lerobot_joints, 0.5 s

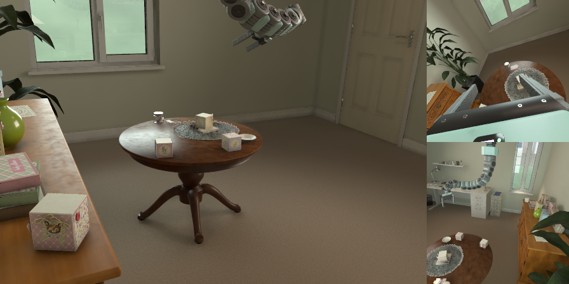R joints 42 11 25 15 -78 31 -59, 533 -404 1050, 80 33 -50, 22 -94 -28, 110. Torso joints 500. Base. Camera -1049 870 1233, 77 -55 -33, -57 -82 3
{"j1.pos": 41.9, "j2.pos": 10.8, "j3.pos": 25.3, "j4.pos": 15.2, "j5.pos": -78.3, "j6.pos": 31.2, "j7.pos": -59.5, "grip.pos": 100, "t1.pos": 499.8, "forward.pos": 0.0, "left.pos": 0.0, "turn_left.pos": 0.0}

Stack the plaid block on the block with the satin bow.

{"j1.pos": 41.9, "j2.pos": 10.9, "j3.pos": 25.3, "j4.pos": 15.2, "j5.pos": -78.3, "j6.pos": 31.3, "j7.pos": -59.5, "grip.pos": 100, "t1.pos": 499.8, "forward.pos": -13.4, "left.pos": -140.5, "turn_left.pos": 16.0}
